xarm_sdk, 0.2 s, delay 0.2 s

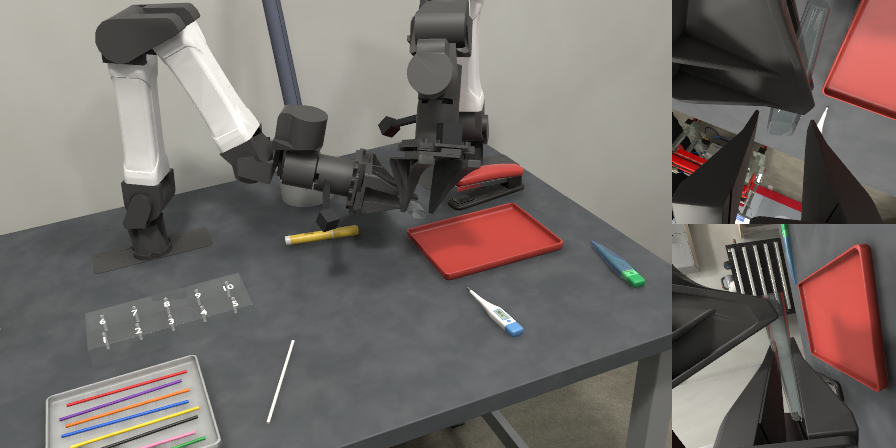R 301 74 106, 39 88 -27, -3 -28 -96, 12. L 332 73 114, 35 -28 -89, 7 96 -27, 42. Camera 1161 -301 599, -84 25 -49, 34 94 -9
right.set_servo_cartesian([300.6, 73.8, 105.7, -105.7, -5.1, -22.8])
right.set_gripper_position(140)
left.set_servo_cartesian([332.0, 73.3, 114.0, -163.0, 20.9, -178.0])
left.set_gripper_position(471)

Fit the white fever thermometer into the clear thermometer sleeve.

right.set_servo_cartesian([300.6, 73.9, 105.9, -105.6, -5.1, -22.8])
right.set_gripper_position(27)
left.set_servo_cartesian([377.3, 81.7, 125.2, -165.3, 20.4, -178.0])
